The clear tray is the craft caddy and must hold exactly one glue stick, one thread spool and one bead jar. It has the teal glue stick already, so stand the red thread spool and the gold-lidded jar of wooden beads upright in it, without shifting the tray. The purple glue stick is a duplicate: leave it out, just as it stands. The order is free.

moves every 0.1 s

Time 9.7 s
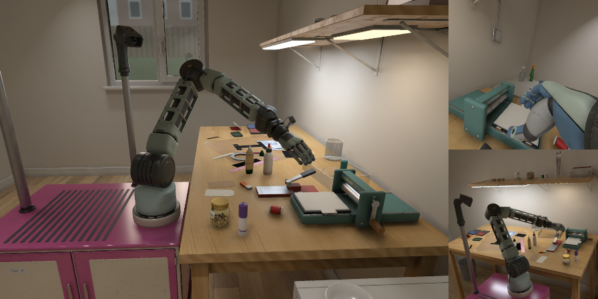C517 R573578477558579480506471405044t513511605i518568605m503568605r489568602l476570592e469513576

R494502490490485505500
R494501490490485505500
R494502491490486506500
R493502491489486506500e512514509
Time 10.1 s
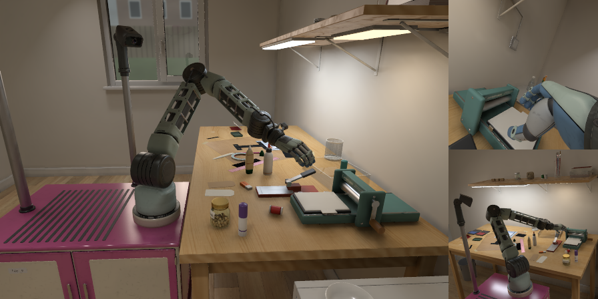C517 R570580473555581480530458414044t513511605i518568605m503568605r489568602l476570592e472517578

R493501491490485505500e515516509
R493501492490485505500e516515506
R493502493490485505500e516512503
R493502492490485505500e517511500
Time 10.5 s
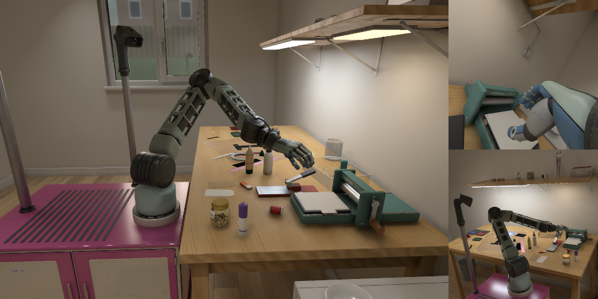C517 R567581469553582480554449433044t513511605i518568605m503568605r489568602l476570592e479523581

R492502492490486505500e518509498
R492501493490486505500e517507495
R492502494490485506500e517504493
R492502494490485506500e517502490
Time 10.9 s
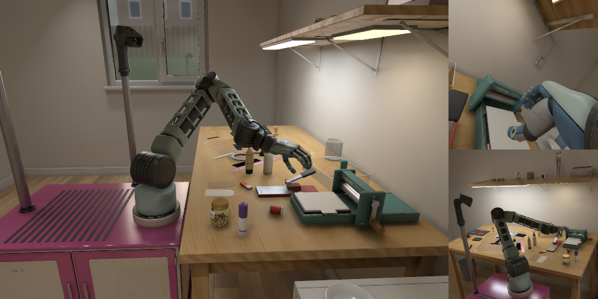C517 R564582466550584479571446455044t513511605i518568605m503568605r489568602l476570592e486526579

R492502493491485505500e516500488
R492502493491485505500
R492502494490486505500
R491502495490486505500
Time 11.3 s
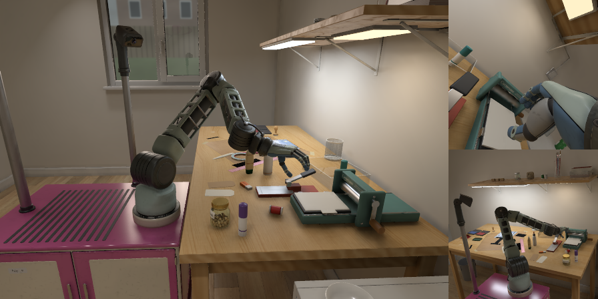C517 R561584463548584477583447480044t513511605i518568605m503568605r489568602l476570592e493525573

R491501495490485506500e512496485
R491501495490485506500e513496484
R491502496490485505500e512496484
R490502496491485505500e511495484
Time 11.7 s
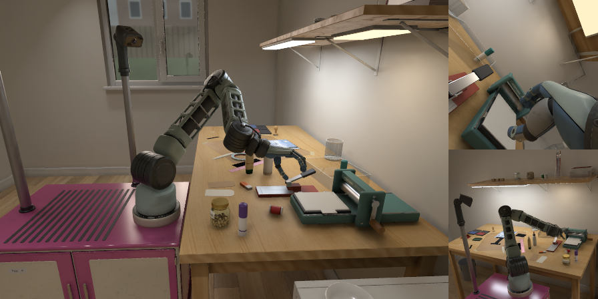C517 R557585462547585475588453504044t513511605i518568605m503568605r489568602l476570592e498524567

R489502496490485506500
R490502496490485506500
R490502496490486505500e509497486
R489502497491486505500e509499488
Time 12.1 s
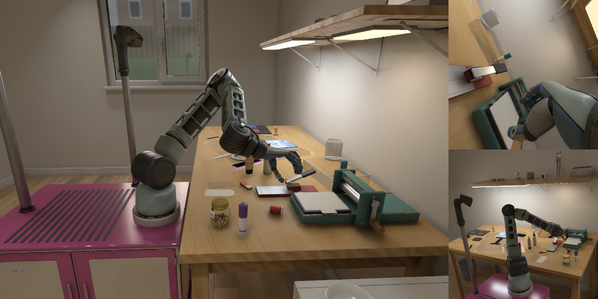C517 R553586460545585472588463530044t513511605i518568605m503568605r489568602l476570592e501522560

R488502498490485506500e508498488
R487502497490485506500e507498488
R487503498490485506500e506498489
R487503499490485506500e506499491
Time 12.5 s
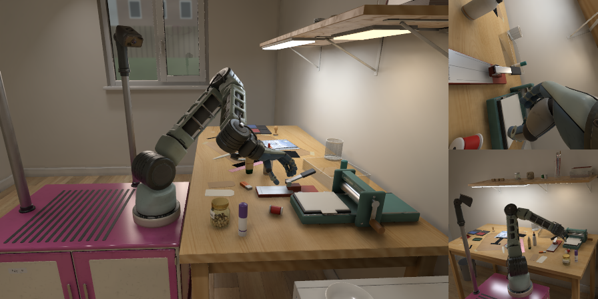C517 R547588459544584470579479557044t513511605i518568605m503568605r489568602l476570592e504521556

R487502499490485505500e505500492
R486503499491486505500e505500493
R484503499491486506500e504500494
R482503499490486506500e503500496
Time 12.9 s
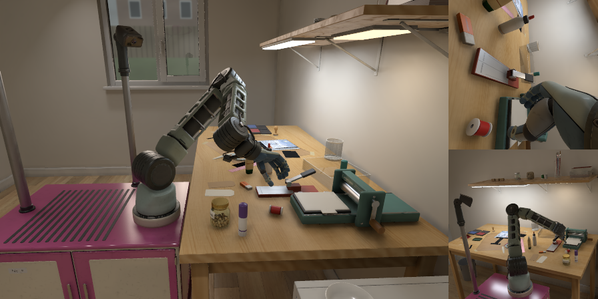C517 R541589458544584467566495575044t513511605i518568605m503568605r489568602l476570592e506521553

R480504500490486505500e502500496
R479505501494491503500e501499497
R479504500498496502500e500497496
R485502500e499497497
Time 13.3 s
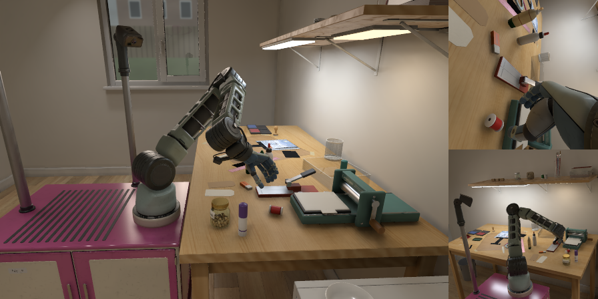C517 R533591458544583466557504582044t513511605i518568605m503568605r489568602l476570592e507521551

R493500500500500500500
hold
R500499500
hold
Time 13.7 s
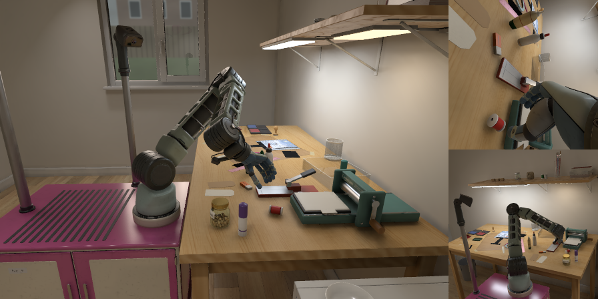C517 R532592458544583466557503582044t513511605i518568605m503568605r489568602l476570592e507520551

hold
R504510494500497501500
R510521489501494502500e519505476
R513528486501492503500e525510471
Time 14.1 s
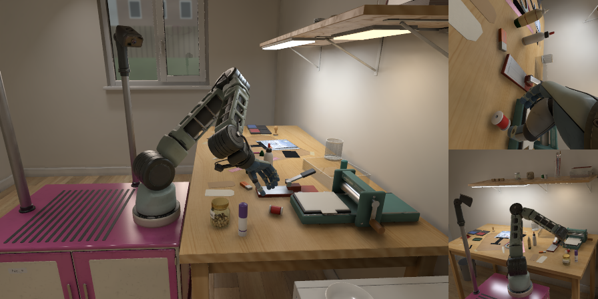C517 R535598455545584469552504585044t513511605i518568605m503568605r489568602l476570592e510521545

R513530487501492504500e525512472
R510527490500495503500e521512479
R507521494500498501500e515511488
R504515497500499500500e510509493
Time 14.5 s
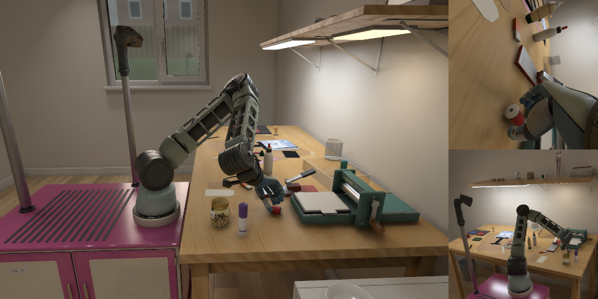C517 R540609452544586473546505589044t513511605i518568605m503568605r489568602l476570592e519526536

R503509498
R501504500
hold
R499499500
hold
Rt500505500i500496500m500496500r500496500l501495500
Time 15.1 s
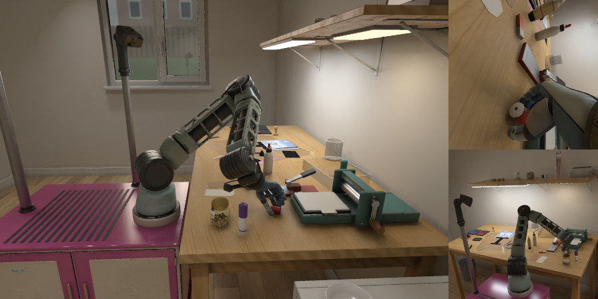C517 R540611451544586473546505589044t513511605i518568605m503568605r489568602l476570592e521528535

Rt500513500i500488500m500488500r500488500l501487500
Ri500488500m500488500r500488500l500487500
Rt500512500i500488500m500487500r500487500l500488500
Rt500502500i500499500m500499500r500494500l500495500
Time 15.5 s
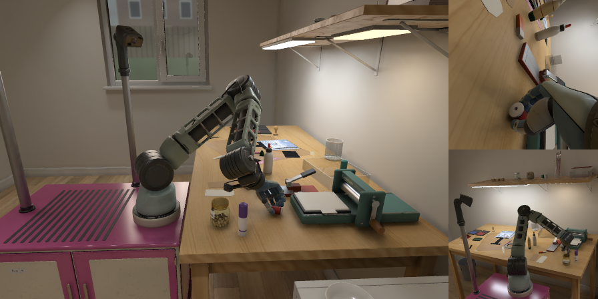C517 R540611451544586473546505589018t513524605i518555605m503554606r489555603l477556592e521528535

Rt501506498i500497499m500498499r500495500l500495500
Rt500503499i500497500m500498499
Rt500506498i500496499m500496499l500498500
Rt501510497i499494498m500496499r500496499l500497500
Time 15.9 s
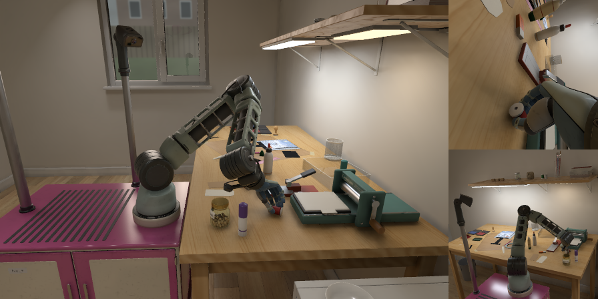C517 R540611451544586473546505589013t513526604i518553605m503552605r489551603l477551592e521528535

Rt501514496i499493498m500496499
hold
hold
R499497500i500492498
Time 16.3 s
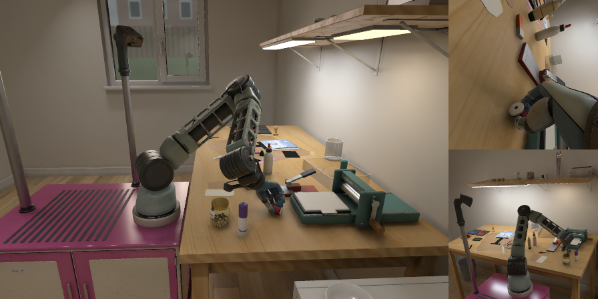C517 R540611451544586473546505589011t513528604i517553605m503551605r489549602l477549592e521528535

R499490500m500496499
R499480500t500513496i500491497m500495498r500498499l500499500
R499472501e488489507
R499468501
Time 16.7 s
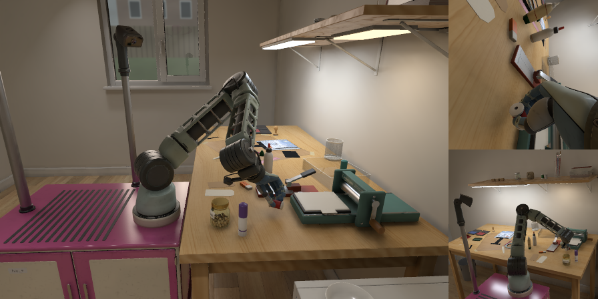C517 R540604451544586473546505589011t513528604i518552605m503551605r489546601l477548592e517524537

R499470500e479479503
R499475500e474474499
R499485500e482482498
hold
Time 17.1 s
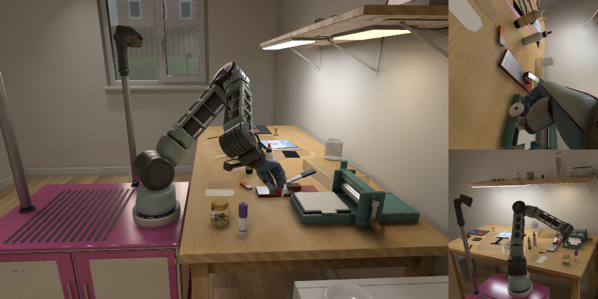C517 R540594451544586473546505589011t512528604i518552605m503551605r489546601l477548592e509516537

hold
hold
R499485500504503499500
R501471502508505498500e486487498
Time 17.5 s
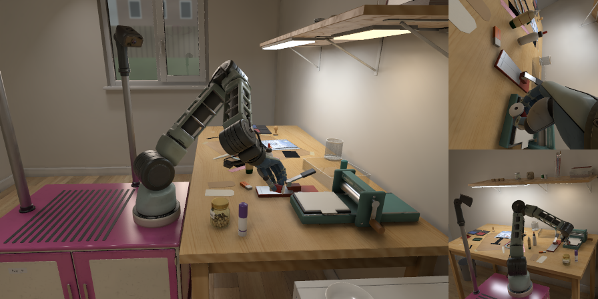C517 R540590451544586475548501588011t512528604i518552605m503551605r489546601l477548592e507514537

R509466510512507498500e484488504
R518470518514509497500e484491510
R523477523515510497500e485494512
R524485525515511497500e488496513
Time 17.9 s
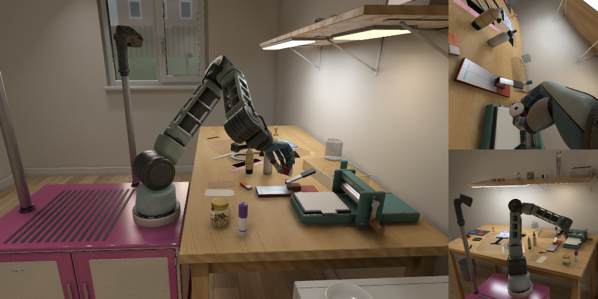C517 R549579459544589487559482578011t512528604i518552605m503551605r489546601l477548592e500510541

R524490525515511496500e490498514
R523494524515511496500e491499513
R522496523514511496500e491500513
R521497522514512496500e491501514
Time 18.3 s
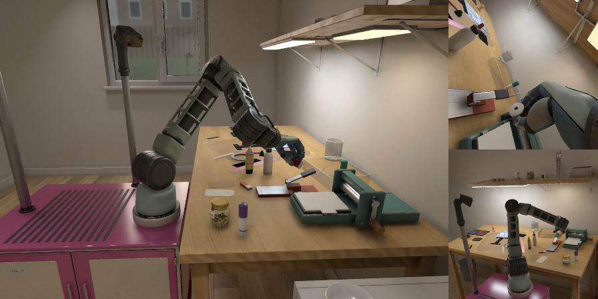C517 R558577469547588497569465564011t512528604i518552605m503551605r489546601l477548592e496510546

R520498522513512497500e491502515
R520498521513512497500e491502516
R519497521513512497500e490502516
R519498520513512497500e490503517
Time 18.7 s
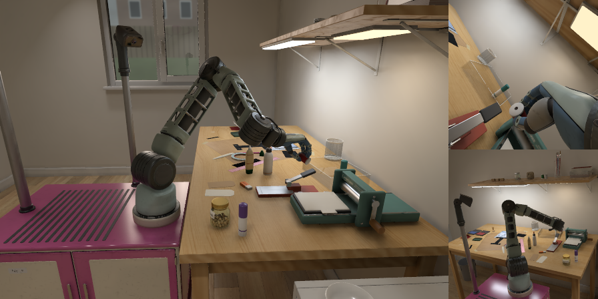C517 R569576479552585507577450539011t512528604i518552605m503551605r489546601l477548592e492510553

R518498520512513497500e490504518
R518498520512513498500e489504519
R518497520512513498500e488505519
R518497519512513498500e489505518
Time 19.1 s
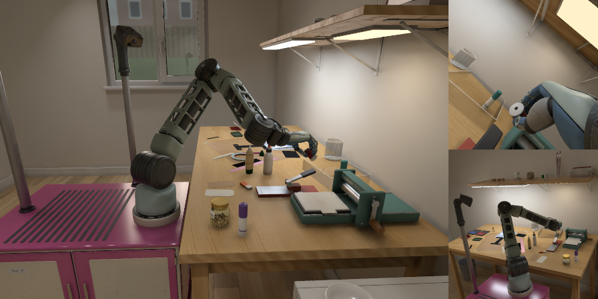C517 R576576487556582511581443516011t512528604i518552605m503551605r489546601l477548592e488512561

R518498520512513499500e489506518
R518498519512513499500e489506518
R518498520512513499500e488506517
R518498520512512499500e488506516
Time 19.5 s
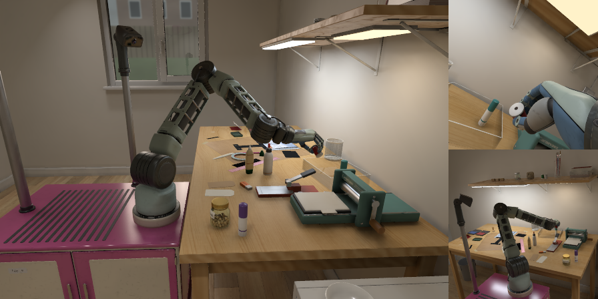C517 R585575495559579515581442490011t512528604i518552605m503551605r489546601l477548592e483515569

R518498519511512500500e489505515
R518497519511513501500e489504513
R518497520512513501500
R519497520512512501500
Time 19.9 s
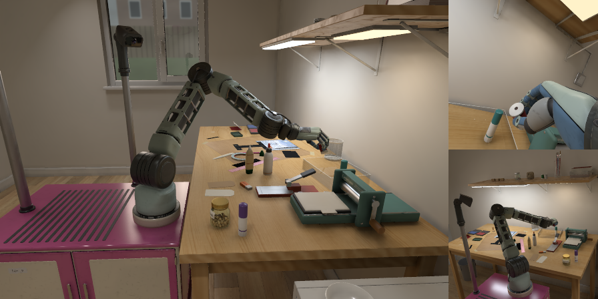C517 R595575505562577518576448462011t512528604i518552605m503551605r489546601l477548592e478516574

R519498520512512501500
R519498520512512501500
R520498521513512501500
R521497521513511502500
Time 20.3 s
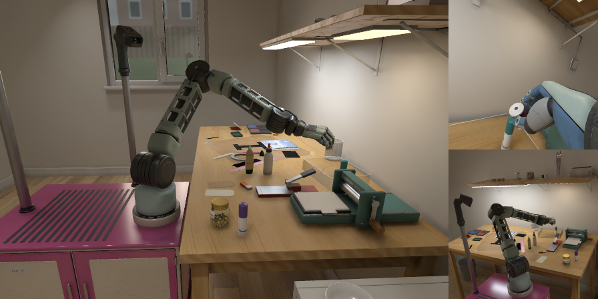C517 R604574514564574521568459439011t512528604i518552605m503551605r489546601l477548592e475514573

R521498522513510502500
R521499522513511502500
R522502523513511502500
R523504524514510502500
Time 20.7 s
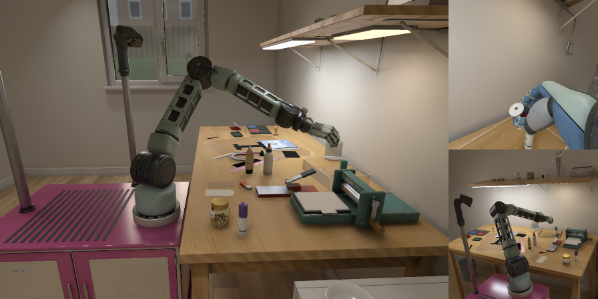C517 R614575524565572525558474423011t512528604i518552605m503551605r489546601l477548592e476510567

R524510524514509502500
R524517523514509502500
R521526522514508501500
R518533519513507501500
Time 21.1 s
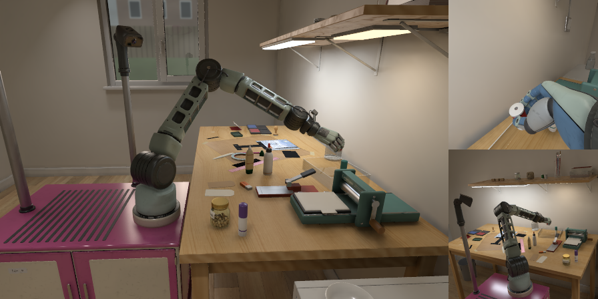C517 R623583533567568530549491413011t512528604i518552605m503551605r489546601l477548592e485512564

R512537513509505501500
R506538506505503501500
R502534503502501500500
R500528500
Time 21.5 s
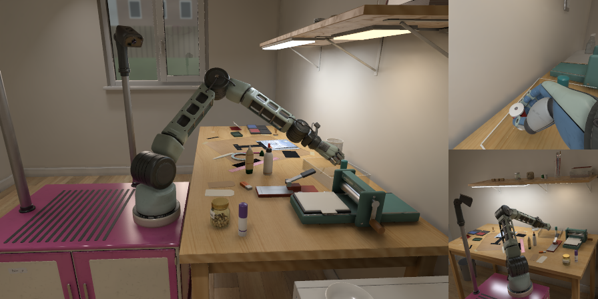C517 R627599537568566533544500410011t512528604i518552605m503551605r489546601l477548592e493522569

R499521500
R499516499
R499511500
R499507500t502514495
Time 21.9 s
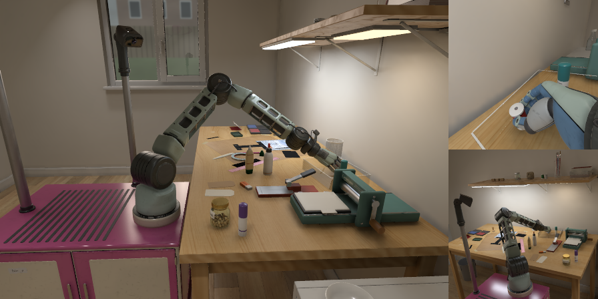C517 R627607537568565533544500410011t512528604i518552605m503551605r489546601l477548592e495528573

hold
hold
hold
R500500500
R500502499
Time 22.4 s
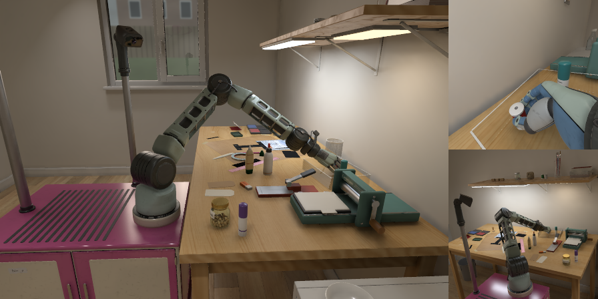C517 R627608537568566533544500410011t513528604i518552605m503551605r489546601l477548592e496528574

R500503499
R499503500
Rt499513496i499491497m501497499
hold
